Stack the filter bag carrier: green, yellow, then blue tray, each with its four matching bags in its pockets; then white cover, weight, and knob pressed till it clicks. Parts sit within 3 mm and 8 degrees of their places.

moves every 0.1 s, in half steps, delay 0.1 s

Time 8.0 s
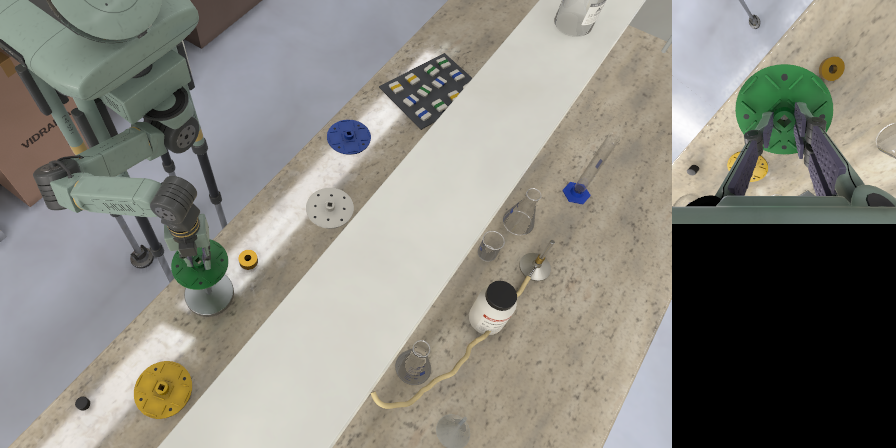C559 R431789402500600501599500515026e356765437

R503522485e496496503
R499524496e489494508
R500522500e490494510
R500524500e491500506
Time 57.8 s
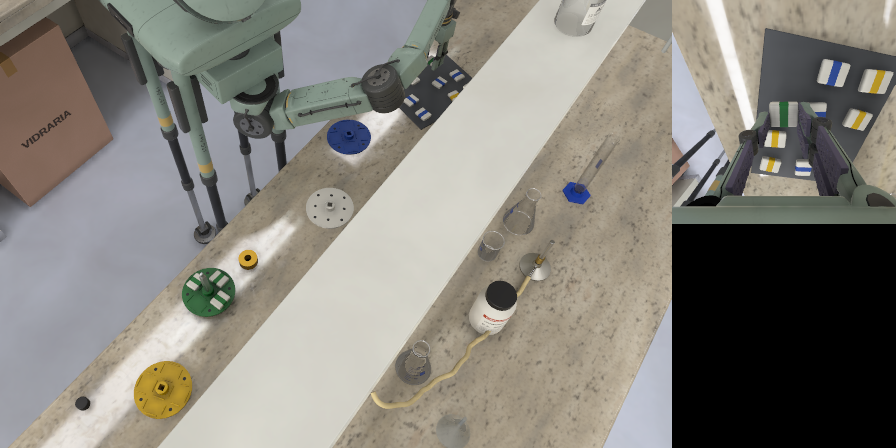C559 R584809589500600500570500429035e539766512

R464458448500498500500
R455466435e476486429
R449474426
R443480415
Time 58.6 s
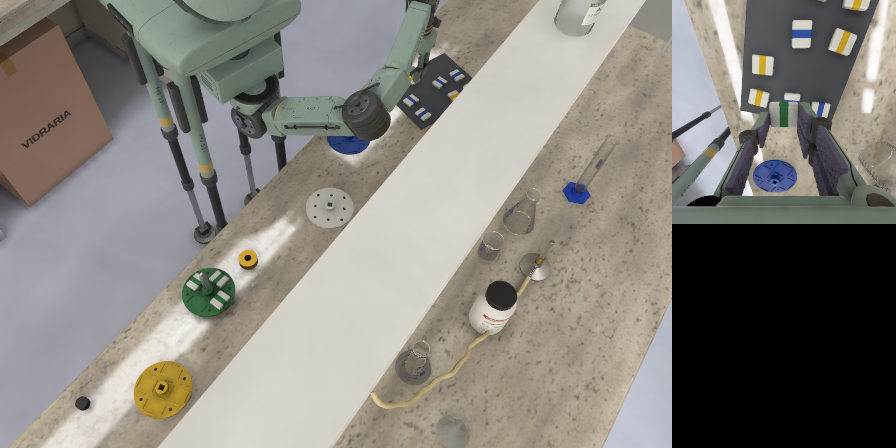C559 R565797560501600501571500430035e526760482

R433500403
R433502403500498502500e434526413
R434502403
R434502403498496502500
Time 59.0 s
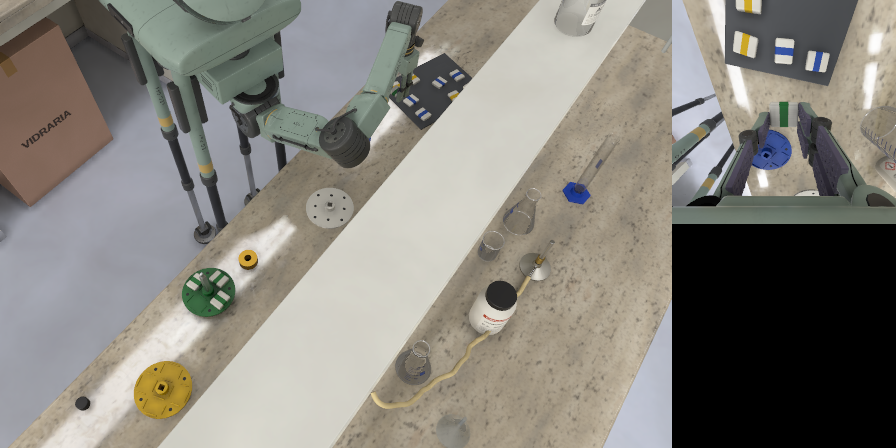C559 R549797538501600501572499431035e508764458

R433500403e405512429
R433500403e390506434
R432500401500498502500e375500441
R433500403e366500450
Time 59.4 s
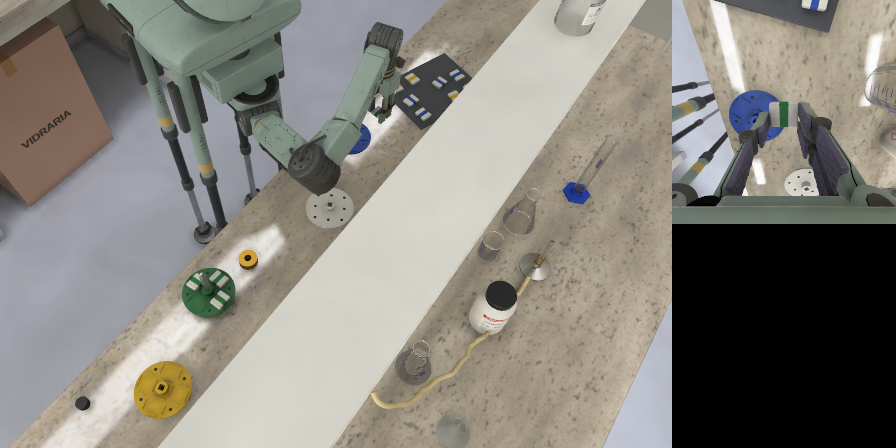C559 R537797521501600500573499432035e493766447

R433500403498498502500e361496464
R433500403498498502500e355498475
R433500403e357504485
R434500401500498502500e351502500
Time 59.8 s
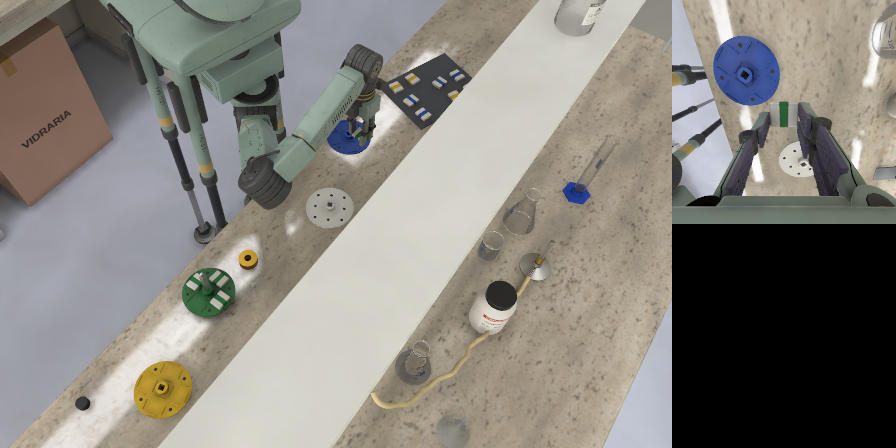C559 R524797501501600500574499433035e465766439

R432502401e350498515
R433500403498498502500e358498525
R433498405498496500500e367492540
R435500405e378496546
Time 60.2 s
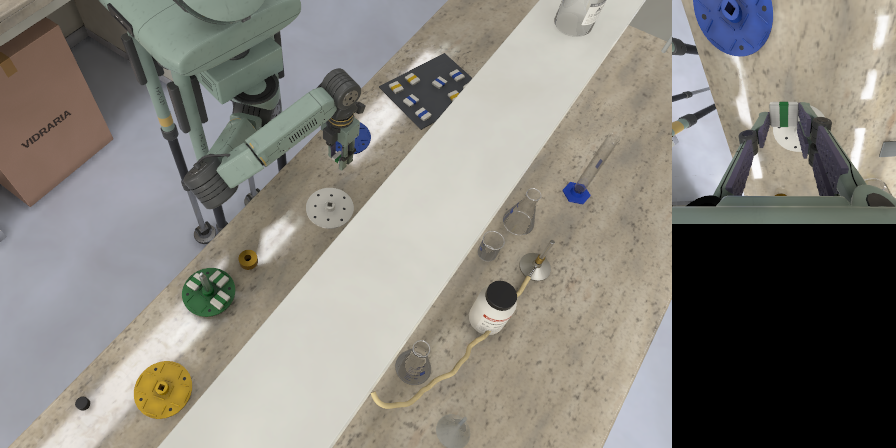C559 R510798481500600501575500434035e435767441

R432500401e390498552
R433500403500498502500e406498553
R434500403e418496552
R434500403498498500500e429490554
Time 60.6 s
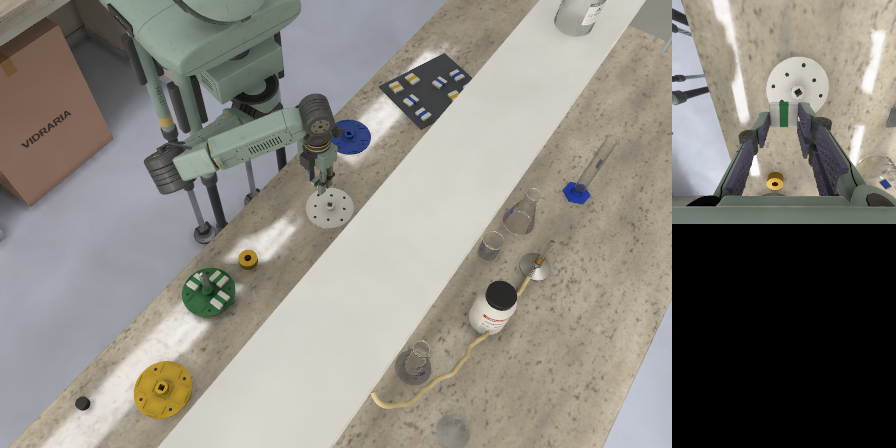C559 R496798462500600501576500435035e412767451

R434500403498498500500e444496545
R434500403498498500500e455492543
R434500401498498500500e465502531
R434500403498498500500e477506519
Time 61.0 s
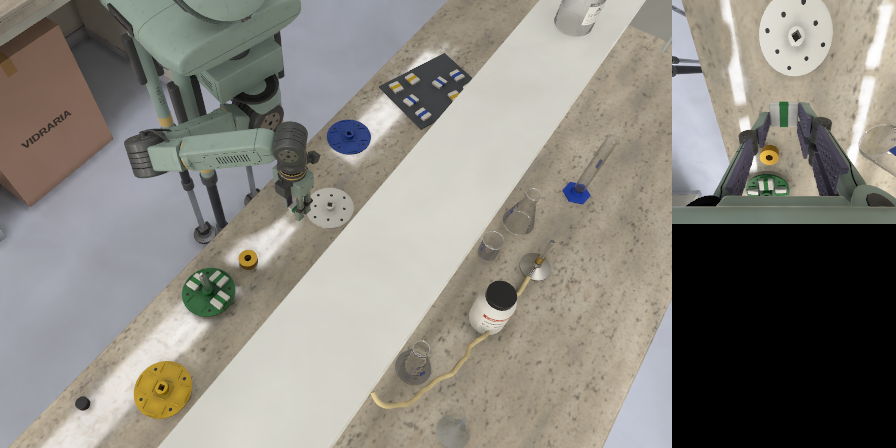C559 R483798442500600501577500436035e399766460

R435500405e483494519
R434500403498498500500e489492516
R435500405e495502505
R436500402498498500500
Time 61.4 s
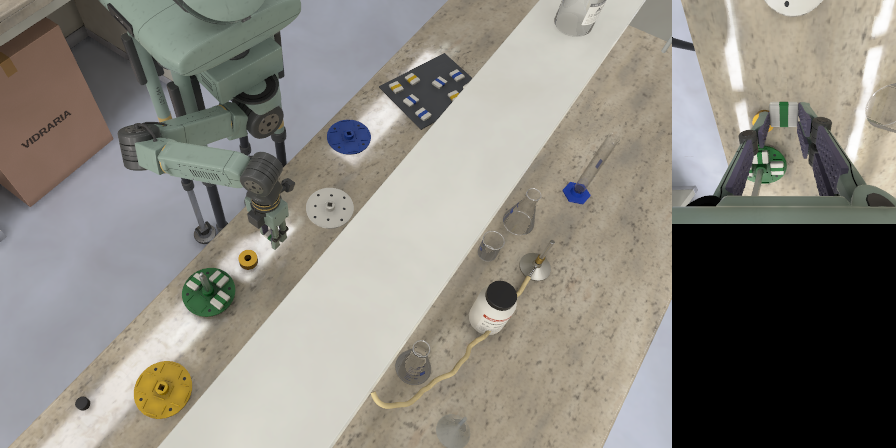C559 R469797422501600501578500437035e395766465

R434502401498498502500
R440502408e512494490
R440502412498498500500e515480495
R440504420e513486493
